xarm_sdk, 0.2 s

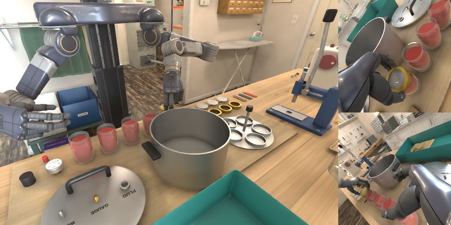R 455 -297 205, -25 91 -33, 96 27 0, 79, tips 15 0 124, 23 94 125, 6 94 125, -10 40 66, -21 39 60. L 436 74 103, 1 1 -100, -83 55 0, 57, tips 16 -11 124, 24 -84 125, 6 -83 125, -10 -40 58, -22 -40 53. Base. Camera 966 -279 450, -72 48 -50, 55 83 0
right.set_servo_cartesian([454.9, -297.4, 204.8, 179.9, -70.5, 105.5])
right.set_gripper_position(703)
right.move_thumb(15.1, -0.4, 124.5)
right.move_index(23.4, 93.8, 125.5)
right.move_middle(6.1, 94.1, 125.3)
right.move_ring(-9.8, 40.0, 66.2)
right.move_little(-21.3, 39.2, 59.6)
left.set_servo_cartesian([436.2, 73.5, 103.4, -179.8, 0.5, -123.6])
left.set_gripper_position(504)
left.move_thumb(15.5, -11.4, 124.2)
left.move_index(23.6, -83.9, 125.2)
left.move_middle(5.9, -82.8, 124.8)
left.move_ring(-10.0, -40.4, 58.2)
left.move_little(-21.6, -40.2, 53.1)
base.move(0.0, 0.0, 0.0)

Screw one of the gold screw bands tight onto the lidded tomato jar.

right.set_servo_cartesian([455.3, -297.6, 205.2, 180.0, -70.4, 105.5])
right.set_gripper_position(704)
right.move_thumb(15.1, -0.5, 124.5)
right.move_index(23.4, 94.0, 125.5)
right.move_middle(6.0, 94.3, 125.3)
right.move_ring(-10.1, 40.1, 66.7)
right.move_little(-20.6, 39.3, 59.5)
left.set_servo_cartesian([434.7, 74.7, 100.9, -180.4, 0.1, -143.2])
left.set_gripper_position(373)
left.move_thumb(15.9, -33.2, 120.9)
left.move_index(22.3, -70.8, 124.3)
left.move_middle(5.9, -71.1, 122.8)
left.move_ring(-10.1, -40.5, 58.0)
left.move_little(-21.3, -40.6, 52.6)
base.move(-0.2, 0.0, 0.0)
